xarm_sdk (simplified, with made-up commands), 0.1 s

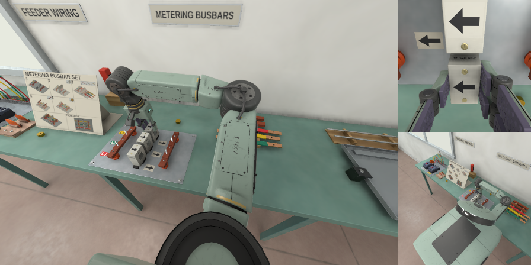R 635 336 78, 21 0 -98, -1 100 0, 33. Base. Head 12 45. Camera 236 17 500, 69 15 -71, 21 -98 0
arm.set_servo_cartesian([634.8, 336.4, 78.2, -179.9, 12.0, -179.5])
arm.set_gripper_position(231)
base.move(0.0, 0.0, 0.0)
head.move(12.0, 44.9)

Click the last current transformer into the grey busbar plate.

arm.set_servo_cartesian([634.7, 336.3, 79.2, -179.8, 11.5, -179.5])
arm.set_gripper_position(317)
